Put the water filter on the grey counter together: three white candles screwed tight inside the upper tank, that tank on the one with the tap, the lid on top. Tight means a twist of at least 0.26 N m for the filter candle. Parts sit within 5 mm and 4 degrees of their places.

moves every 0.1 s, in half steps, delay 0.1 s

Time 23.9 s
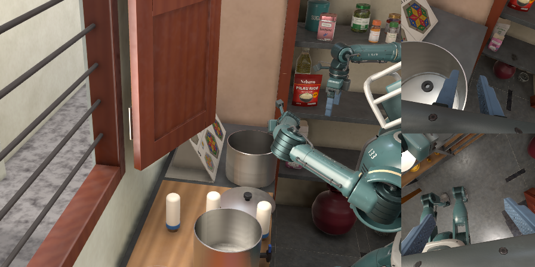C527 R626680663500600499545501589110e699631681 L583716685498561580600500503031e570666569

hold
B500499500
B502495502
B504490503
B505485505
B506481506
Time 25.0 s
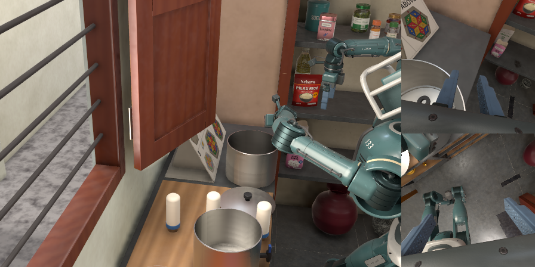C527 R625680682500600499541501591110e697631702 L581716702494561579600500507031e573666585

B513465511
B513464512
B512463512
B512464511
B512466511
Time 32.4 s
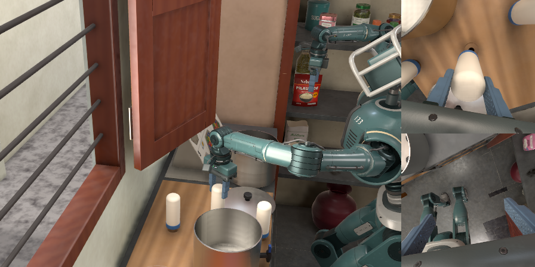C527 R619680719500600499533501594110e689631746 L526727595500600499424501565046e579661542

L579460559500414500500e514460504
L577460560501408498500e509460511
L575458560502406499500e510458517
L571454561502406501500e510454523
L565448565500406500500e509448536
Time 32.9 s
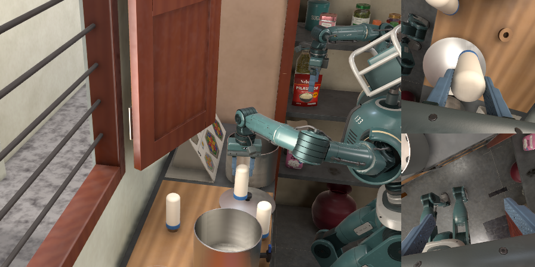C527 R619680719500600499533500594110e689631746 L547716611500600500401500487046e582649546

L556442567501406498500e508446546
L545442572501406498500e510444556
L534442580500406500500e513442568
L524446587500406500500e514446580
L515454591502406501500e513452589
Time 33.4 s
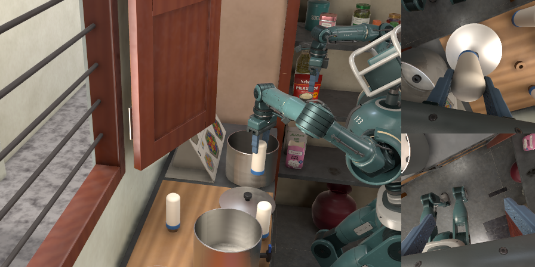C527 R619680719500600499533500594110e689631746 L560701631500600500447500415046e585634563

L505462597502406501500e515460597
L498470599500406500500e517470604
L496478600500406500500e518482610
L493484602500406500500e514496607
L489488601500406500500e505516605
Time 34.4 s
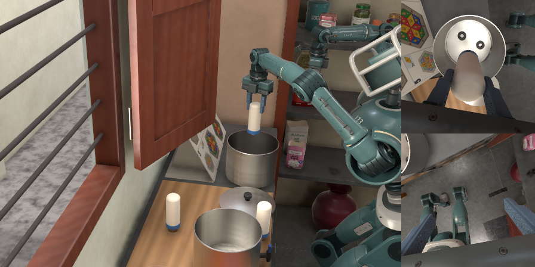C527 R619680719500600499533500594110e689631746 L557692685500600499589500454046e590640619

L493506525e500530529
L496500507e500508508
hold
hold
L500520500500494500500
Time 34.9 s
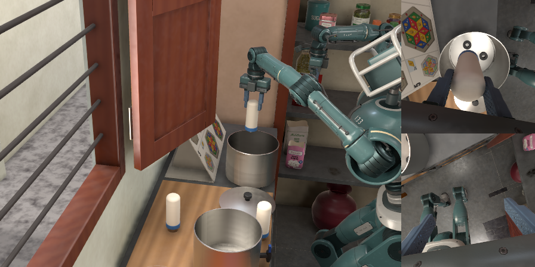C527 R619680719500600499533501594110e689631746 L556694691500600499591500458046e590644623

L498544501500486500500e485516494
L495566503500474500500e477526494
L497582505500464500500
L499590504500460500500
L500592500500458500500
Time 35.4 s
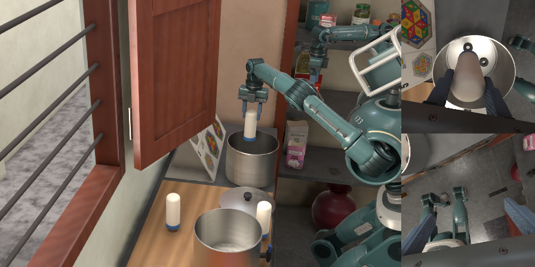C527 R619680719500600499533501594110e689631746 L556711691499600499598500479046e585651623

L501588498502460501500
L500582500502464501500
L500564500500474500500
L500544500500486500500
L500528500
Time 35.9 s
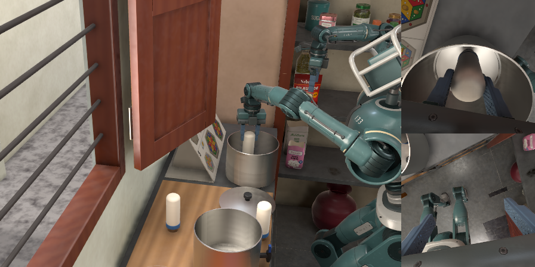C527 R619680719500600499533501594110e689631746 L556732691499600500599501511046e582658623

L501518498
L500512500
L500510500
L502506501
hold
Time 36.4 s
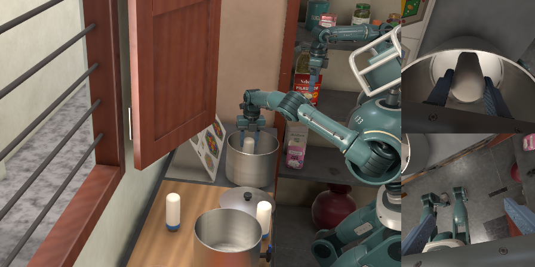C527 R619680719500600499533501594110e689631746 L556737691499600500599501512046e582660624

hold
L500498500500542500500
L500498500500586500500e485518488
L500498500502602501500
L500498500500604500500
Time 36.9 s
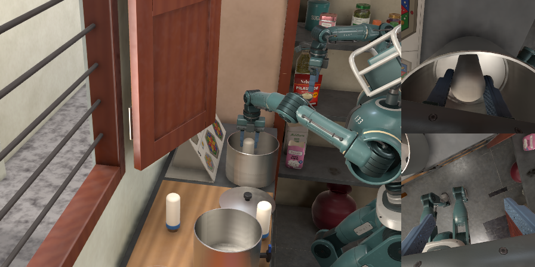C527 R619680719500600499533501594110e689631746 L556737691499600500596501470046e579662622

L500498500500604500500
L500498500500604500500
L500498500500604500500
L500498500500604500500
L502498501500602500500
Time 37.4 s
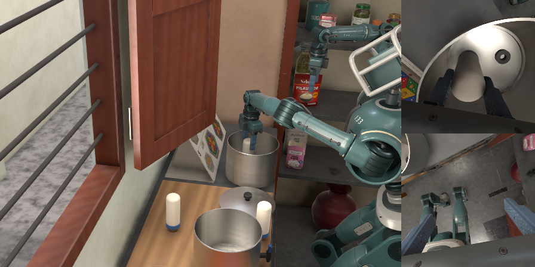C527 R619680719500600499533501594110e689631746 L556737691500600500528500404046e577666621

L502498501500602500500
L502498501500604500500
L502498501500604500500
L502498501500604500500
L500498500500604500500
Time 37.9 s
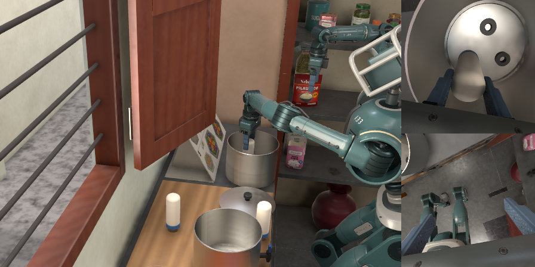C527 R619680719500600499533501594110e689631746 L556737692500600500436501423046e576670620

L500500500500604500500
L500500500500604500500
L500500500500604500500
L501500498502604501500
L501500498502604501500
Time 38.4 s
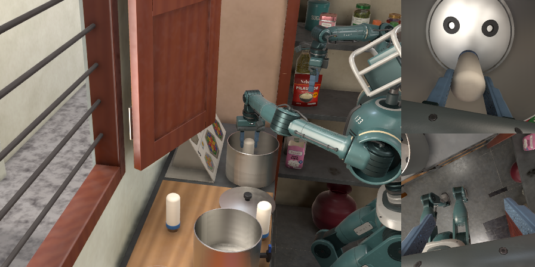C527 R619680719500600499533501594110e689631746 L556737692501600500400501502046e576672620

L500500500502604501500
L500500500502604501500
L500500500502604501500e498500499
L500500500502602501500
L500500500502604501500
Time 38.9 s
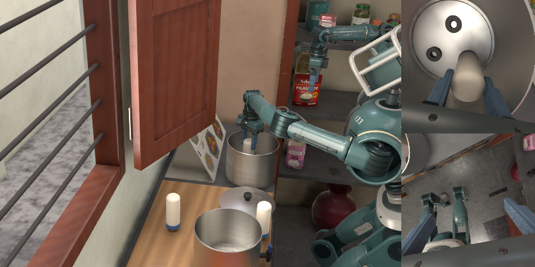C527 R619680719500600499533501594110e689631746 L556737692500600499455501589046e575674619

L500500500502604501500
L500500500502604501500
L500500500502604501500
L500500500502604501500
L500500500502604501500
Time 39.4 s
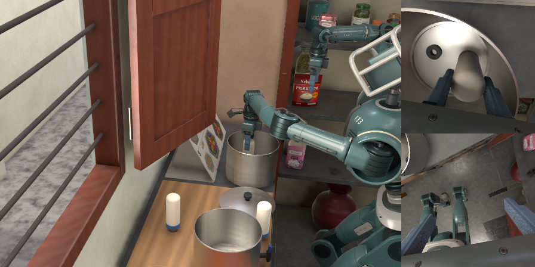C527 R619680719500600499533501594110e689631746 L556738692499600500549501587046e575676619

L500500500500596500500
L500500500500560500500
hold
hold
hold
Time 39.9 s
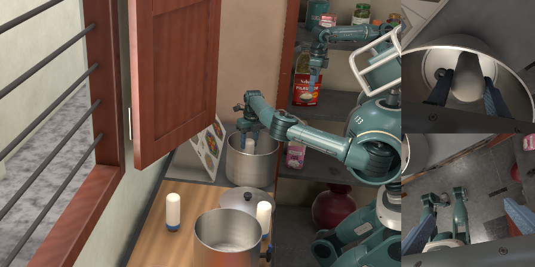C527 R619680719500600499533501594110e689631746 L556738692499600500588501547046e574676619

L500502500500500500512
hold
hold
hold
L500500500500478500500
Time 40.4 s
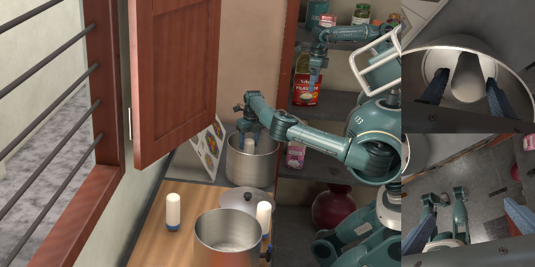C527 R619680719500600499533501594110e689631746 L556738692499600500588501547058e574677619

L500500500500436500500
L499500502501406498500
L500500500502398499500
L500500500500398500500e502488499
L500498500501398498500
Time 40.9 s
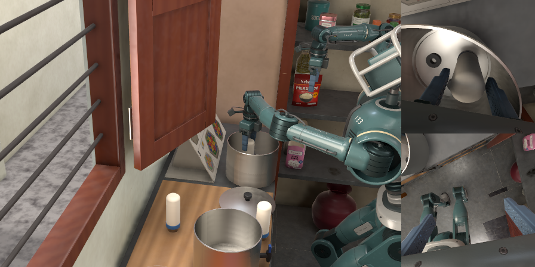C527 R619680719500600499533501594110e689631746 L556738692500600500536500593058e575675619

L500500500501398498500
L498500499501396498500
L500500500498396499500
L500500500498398499500
L500500500500398500500
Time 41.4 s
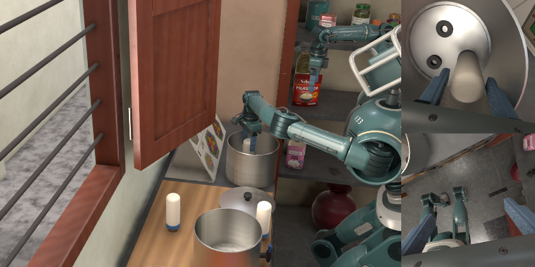C527 R619680719500600499533501594110e689631746 L556738692501600500443501582058e575674619

L500500500501398498500
L500500500501398498500
L500500500498396499500
L500500500498396499500e505484503
L500500500500398500500
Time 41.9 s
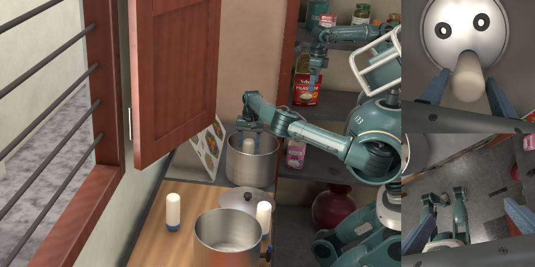C527 R619680719500600499533501594110e689631746 L556738692501600501400501499058e576672619

L502498501500398500500
L500500500499398498500
L500500500499398498500
L500500500500398500500
L502500501500398500500
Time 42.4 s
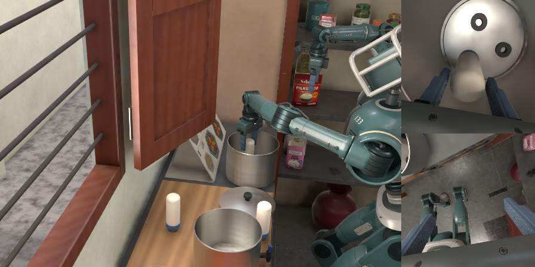C527 R619680719500600499533501594110e689631746 L556738691501600501437502422058e576670620

L500500500498396499500
L499500502499396498500
L499500502501398498500
L500500500500398500500
L501500498498398499500
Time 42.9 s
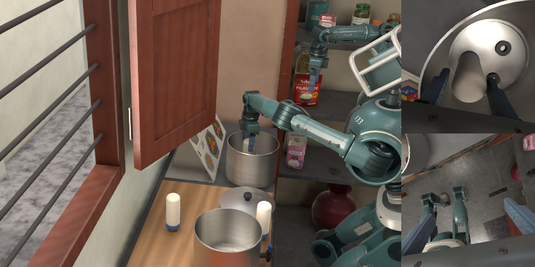C527 R619680719500600499533501594110e689631746 L556738692501600502538501408058e577666620

L500500500499398498500e510484509
L500500500500398500500
L500498500500398500500
L500500500499396498500
L498500499499420498500
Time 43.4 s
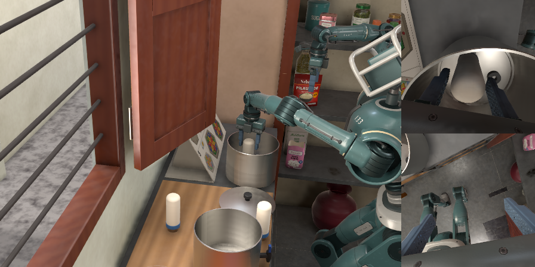C527 R619680719500600499533501594110e689631746 L556738691500600501598500480058e580663622

L500500500500462500500
hold
hold
hold
L500500500498500499478
L501500498498508499500
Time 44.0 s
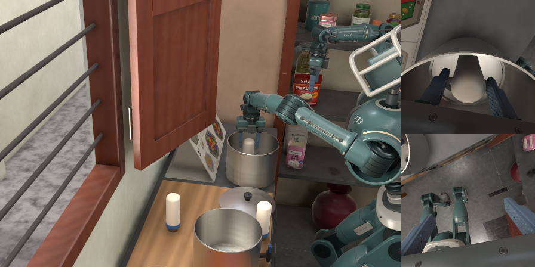C527 R619680719500600499533501594110e689631746 L556738691500600501600500506058e580662623

L502500499498546499500
L501500498500584500500
L501500498500600500500
L500500500500604500500
L500500500500606500500
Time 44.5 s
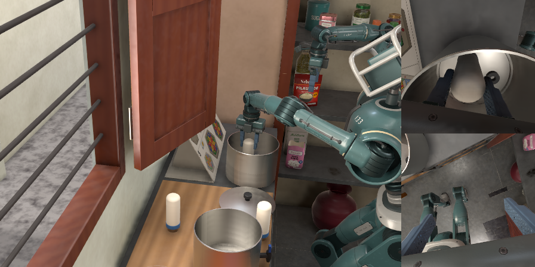C527 R619680719500600499533501594110e689631746 L556738691500600500590500456046e579664622

L500500500500606500500
L500500500500604500500
L500500500498604499500
L500500500498606499500
L500500500498606499500
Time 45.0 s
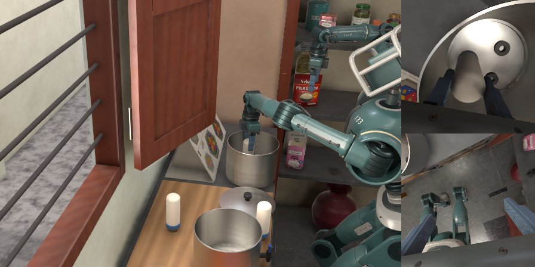C527 R619680719500600499533501594110e689631746 L556738691500600500501500400046e577668621

L500500500498604499500
L500500500498604499500
L500500500498604499500
L500500500498606499500
L500500500498606499500
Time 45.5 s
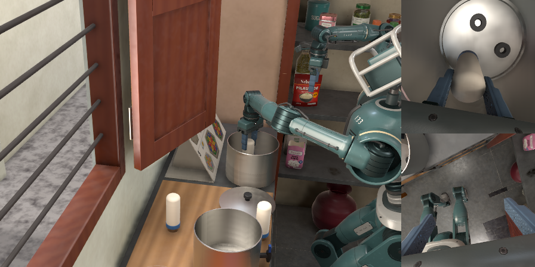C527 R619680719500600499533501594110e689631746 L556738691500600499417500445046e576671620

L500500500498604499500e501502502
L500500500498604499500
L500500500498606499500
L500500500498606499500
L500500500498606499500
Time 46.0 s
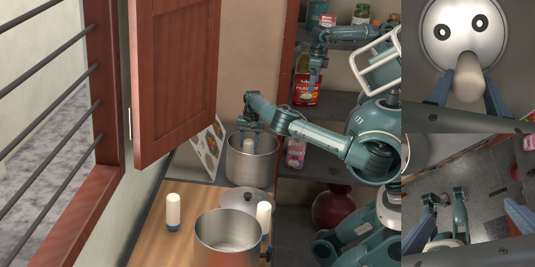C527 R619680719500600499533501594110e689631746 L556738691500600500408500540046e575673619

L500500500498604499500
L502500501498604499500
L502502501500606500500
L502502501500606500500
L502502499500604500500
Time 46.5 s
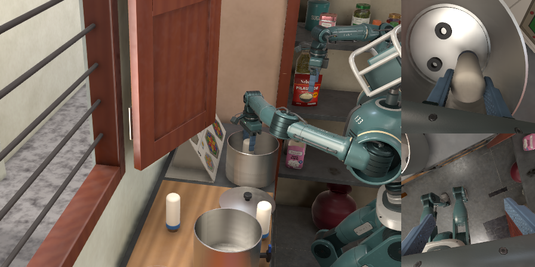C527 R619680719500600499533501594110e689631746 L556738692499600500484500599046e575675619

L502502499500604500500
L500502500500606500500
L500502500500606500500
L500502500500604500500
L500502500500598500500
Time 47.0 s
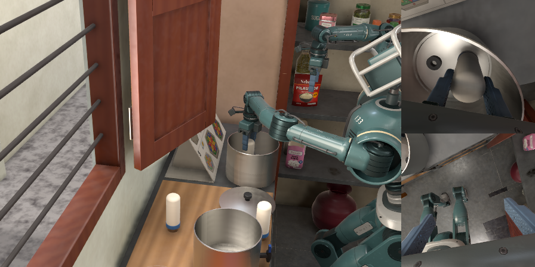C527 R619680719500600499533501594110e689631746 L556738692500600501574500567046e574677618

L501502498500562500500
hold
hold
hold
L500500500500500500512
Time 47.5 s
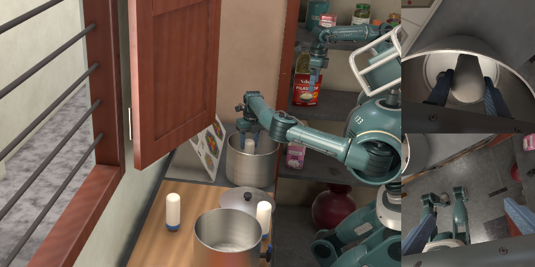C527 R619680719500600499533501594110e689631746 L556738692500600501594500535046e574677618

L500500500500492500500
L500500500500454500500e501492502
L500500500500416500500
L500498500500400500500
L500498500501396498500
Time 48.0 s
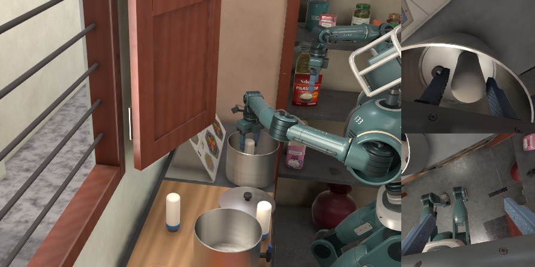C527 R619680719500600499533501594110e689631746 L556738692500600500571500571058e574676618

L500500500501394498500
L500500500500394500500
L500500500500396500500
L500500500500396500500
L500500500500396500500e503484503
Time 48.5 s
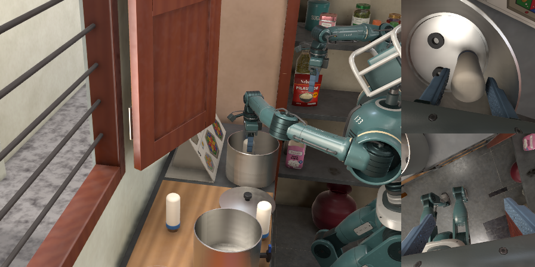C527 R619680719500600499533501594110e689631746 L556738692500600501479499598058e575675618

L500500500500396500500
L500498500501394498500
L500498500501394498500
L498500499500396500500
L500500500500396500500
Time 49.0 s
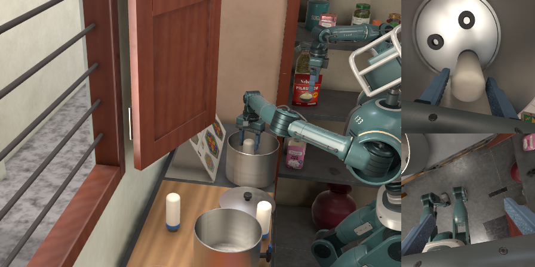C527 R619680719500600499533501594110e689631746 L556738691500600501406500535058e575672619

L502500501500396500500
L500500500500396500500
L500500500500394500500
L500500500500396500500
L500500500500396500500
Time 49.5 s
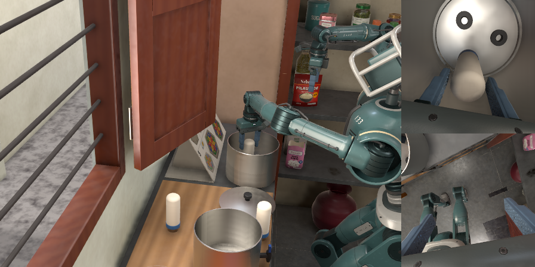C527 R619680719500600499533501594110e689631746 L556738691499600501419500441058e576670619

L500500500501396498500
L500500500500394500500
L500500500500394500500e508482508
L500500500500396500500
L500500500500396500500
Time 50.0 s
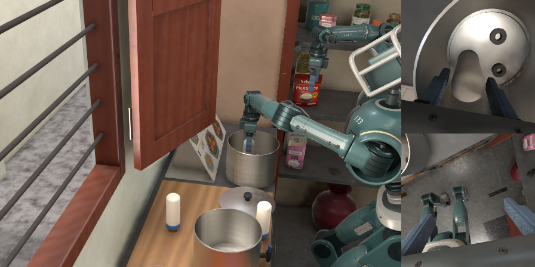C527 R619680719500600499533501594110e689631746 L556738691499600500506500400058e577666621

L500500500501396498500
L500500500501396498500
L500500500500396500500
L500500500500396500500
L500500500498396499500
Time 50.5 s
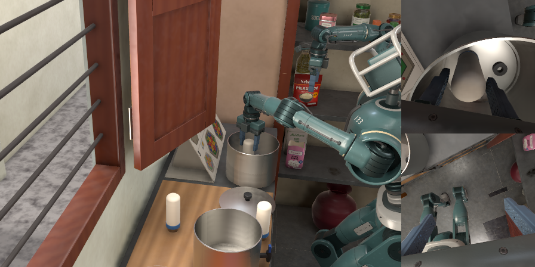C527 R619680719500600499533501594110e689631746 L556738691500600500587500450058e579664622

L500500500501402498500
L502500501500440500500
L500500500500478500500
hold
hold
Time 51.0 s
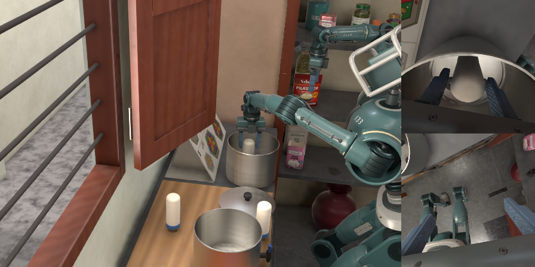C527 R619680719500600499533501594110e689631746 L556738691500600500600500505058e580663623

L500500500500502500478
hold
hold
hold
hold
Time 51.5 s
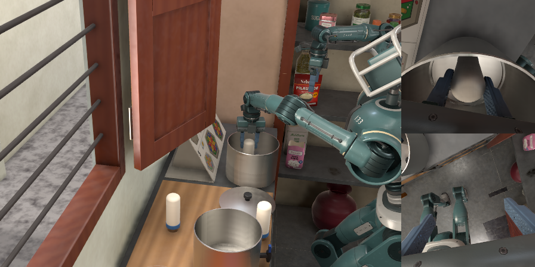C527 R619680719500600499533501594110e689631746 L556738691500600500600500505046e580663623

hold
L501500498500546500500
L501502498500590500500
L501502498500606500500
L501504498500608500500
L501506498500608500500
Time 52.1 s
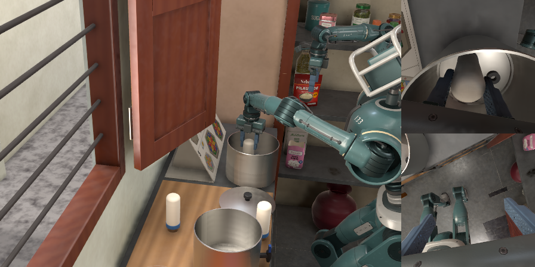C527 R619680719500600499533501594110e689631746 L556738691500600500583500444046e578665622

L499506498500606500500
L498508499499606502500
L498508499499608502500
L498510499499608502500
L498510499499608502500
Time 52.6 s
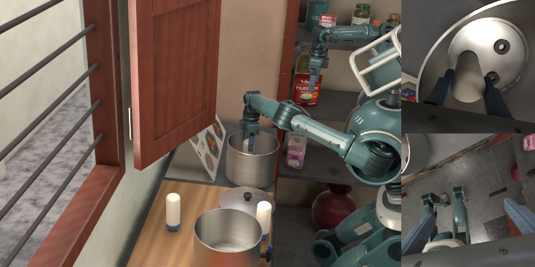C527 R620680719500600499533501594110e689631746 L556738691500600500496500400046e577669620

L498512499501608502500
L498512499501608502500e495506495
L498514499502608501500
L498516499502608501500
L498516499502608501500
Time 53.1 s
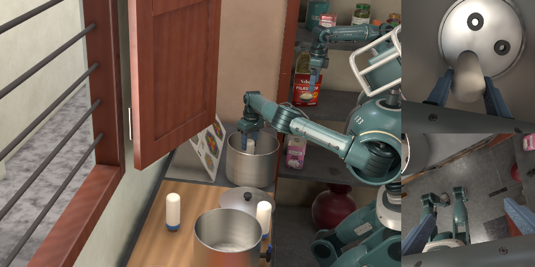C527 R620680719500600499533501594110e689631746 L556738691500600500412500452046e576671620

L498518501502608501500
L498518501502608501500
L498520501502604501500
L498520501502590501500
L499520502502576501500
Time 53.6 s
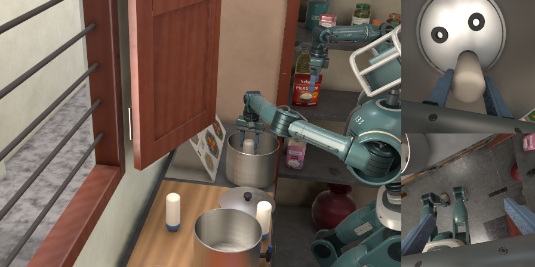C527 R620680719500600499533501594110e689631746 L556738691500600500412500547046e575674619

L499520502502568501500
L500520500502566501500
L500520500502566501500
L500520500502566499500
L500520500502568499500
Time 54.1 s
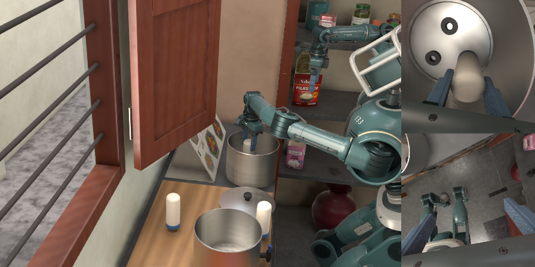C527 R620680719500600499533501594110e689631746 L556738691500600500458500591046e575675619

L500520500502568499500
L500520500502566499500
L500520500502566499500
L500520500501566498500
L500520500501566498500
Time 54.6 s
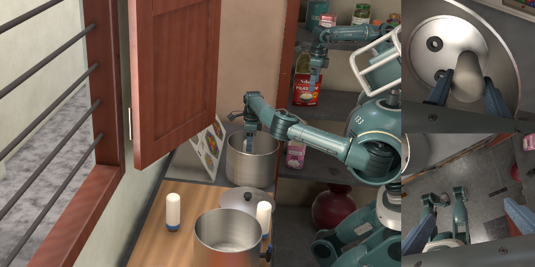C527 R620680719500600499533501594110e689631746 L556739692500600500520500598046e575676619

L500520500501566498500e499508496
L500520500501566498500e499506496
L500520500501566498500
L500520500501566498500
L500520500500568500500
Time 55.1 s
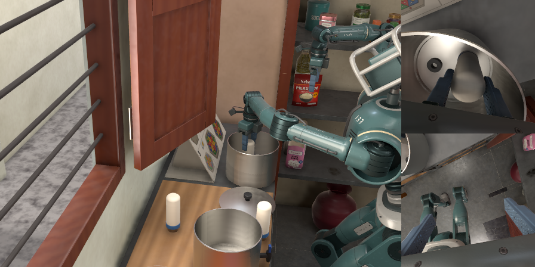C527 R620680719500600499533501594110e689631746 L556739692500600500574500567046e575677619

L500520500500562500500
L500520500500538500500
hold
hold
L501514498501500498512
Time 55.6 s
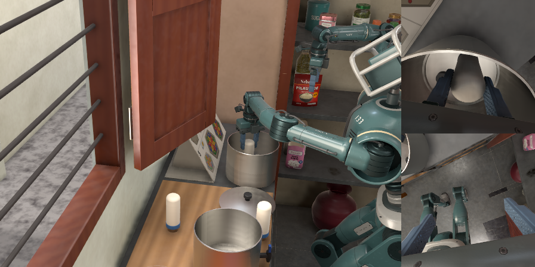C527 R620680719500600499533501594110e689631746 L556739692500600500593500537046e574677619

L501510498501492498500
L500504500500454500500
L502496501500414500500
L501498502500396500500
L498500501500392500500
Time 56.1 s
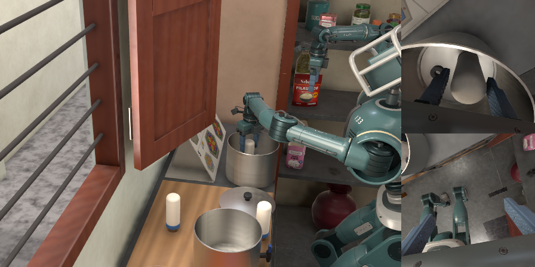C527 R620680719500600499533501594110e689631746 L557740691501600500569499573058e574677619

L500500500501392498500
L500500500501392498500
L500500500500394500500e501488502
L500500500500392500500
L500500500500392500500
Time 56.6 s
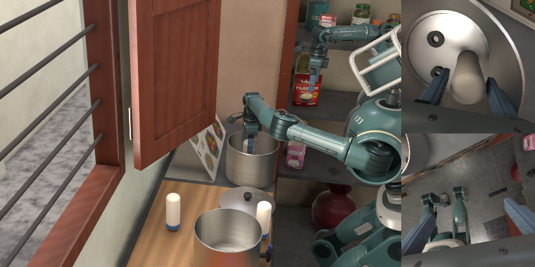C527 R619680719500600499533501594110e689631746 L556740692500600501474499597058e575675618

L498500499500392500500
L500502500500394500500
L500500500501394498500
L500500500501392498500
L500500500500398500500
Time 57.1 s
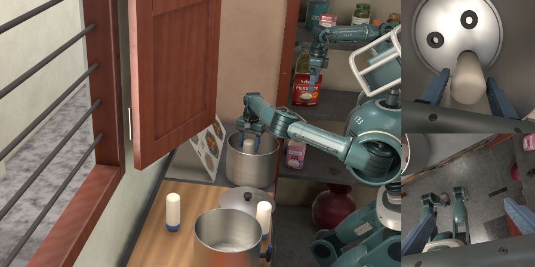C527 R619680719500600499533501594110e689631746 L556740691500600501404500528058e575673618

L500500500500438500500
L500500500500480500500
hold
L500500500500500500500
hold
L500500500500500500478
